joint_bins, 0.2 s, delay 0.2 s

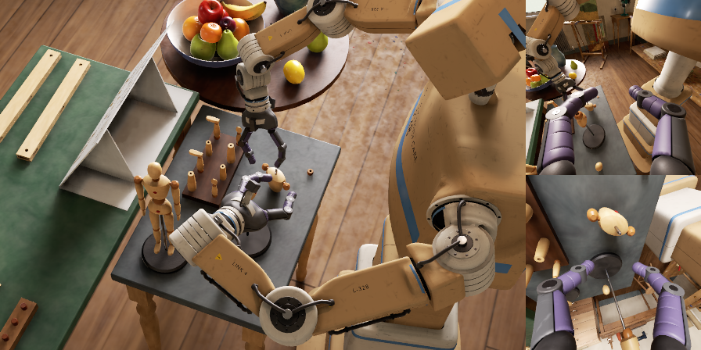R joints 69 21 -111 46 -54 31 -43, 402 -220 879, -20 40 -89, -93 22 30, 53, tips 0 -35 146, 0 35 147. L joints 74 28 -66 72 -83 49 106, 345 68 1194, -48 -80 -35, -85 53 -4, 43, tips 0 30 146, 0 -30 147. Torso joints 666. Base. Camera 292 918 2464, 6 -57 -82, -99 -14 3

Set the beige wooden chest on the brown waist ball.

128 119 102 124 145 136 87 109 128 128 128 128 128 128 128 128 128 128 128 128 128 88 128 128 128 128 128 128 128 128 128 128
